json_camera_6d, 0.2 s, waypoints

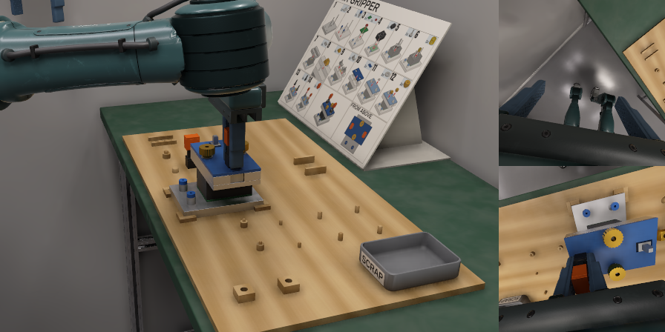R -24 -15 981, -2 92 40, -34 -38 86, 17. L -405 -295 1236, -1 92 40, 82 24 -52, 110. Base. Camera 484, 1 -92 -40
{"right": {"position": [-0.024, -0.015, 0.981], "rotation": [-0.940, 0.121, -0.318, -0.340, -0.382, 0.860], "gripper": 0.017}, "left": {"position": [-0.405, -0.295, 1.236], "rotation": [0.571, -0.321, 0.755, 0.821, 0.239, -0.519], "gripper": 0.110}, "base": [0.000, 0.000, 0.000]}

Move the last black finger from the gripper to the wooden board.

{"right": {"position": [-0.024, -0.029, 0.975], "rotation": [-0.940, 0.121, -0.318, -0.340, -0.381, 0.860], "gripper": 0.010}, "left": {"position": [-0.405, -0.295, 1.236], "rotation": [0.571, -0.321, 0.755, 0.821, 0.239, -0.519], "gripper": 0.110}, "base": [0.000, 0.000, 0.000]}
